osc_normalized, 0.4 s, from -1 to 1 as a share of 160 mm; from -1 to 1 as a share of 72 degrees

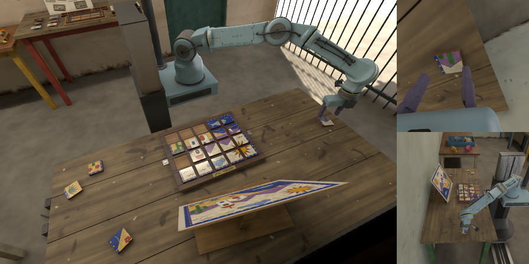R 529 -529 53, -1 -1 -100, 96 -29 -1, 62. Base. Camera -226 -899 656, 22 63 -75, 93 -37 -4

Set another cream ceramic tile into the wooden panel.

[-0.008, -0.020, -0.091, 0.000, 0.000, 0.000, -0.73, -0.003, 0.000, 0.000]
